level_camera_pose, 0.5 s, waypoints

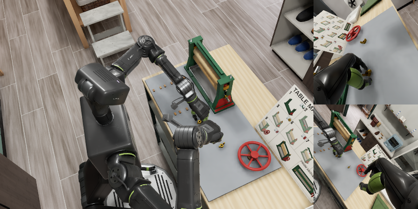R 73 917 458, 0 100 0, 70 0 71, 18, tips 15 24 124, 15 69 125, 7 44 74, -10 40 66, -22 39 59. L 85 1283 752, 1 100 1, -75 0 66, 17, tips 15 -24 125, 15 -69 125, 6 -44 74, -10 -40 66, -22 -39 59. Base. Camera 1310, -9 82 56, 99 11 0
R518729364500600500570500571018t500500500i500500500m500500500r500500500l500500500 L521821438501600501425500566017t500500500i500500500m500500500r500500500l500500500 B500500500

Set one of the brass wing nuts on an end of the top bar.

R518729365 L521821438501600500424501566000t500489499i500509500m500501500
